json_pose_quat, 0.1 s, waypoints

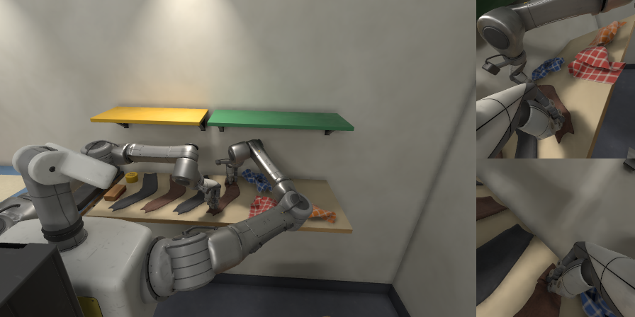R 723 -276 23, 4 1 -100, 97 23 4, 0, tips 17 41 136, 26 53 135, 8 54 136, -11 51 132. L 501 -224 31, 4 -3 -100, -85 52 -5, 0, tips 19 -50 132, 27 -57 136, 6 -49 132, -11 -56 132. Base. Camera -303 -360 622, 91 4 -42, 5 -100 2
{"right": {"position": [0.723, -0.276, 0.023], "rotation": [0.012, 0.621, 0.784, 0.016], "gripper": 0.000, "thumb": [0.017, 0.041, 0.136], "index": [0.026, 0.053, 0.135], "middle": [0.008, 0.054, 0.136], "ring": [-0.011, 0.051, 0.132]}, "left": {"position": [0.501, -0.224, 0.031], "rotation": [0.012, -0.487, 0.873, -0.021], "gripper": 0.000, "thumb": [0.019, -0.050, 0.132], "index": [0.027, -0.057, 0.136], "middle": [0.006, -0.049, 0.132], "ring": [-0.011, -0.056, 0.132]}, "base": [0.000, 0.000, 0.000]}

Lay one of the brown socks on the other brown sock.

{"right": {"position": [0.722, -0.277, 0.023], "thumb": [0.023, 0.082, 0.115], "index": [0.018, 0.031, 0.125], "middle": [0.006, 0.042, 0.129], "ring": [-0.011, 0.052, 0.132]}, "left": {"position": [0.504, -0.225, 0.031], "rotation": [0.012, -0.484, 0.875, -0.021], "gripper": 0.027, "thumb": [0.014, -0.025, 0.134], "index": [0.027, -0.077, 0.136], "middle": [0.006, -0.078, 0.137], "ring": [-0.011, -0.074, 0.132]}, "base": [0.000, -0.001, -0.001]}
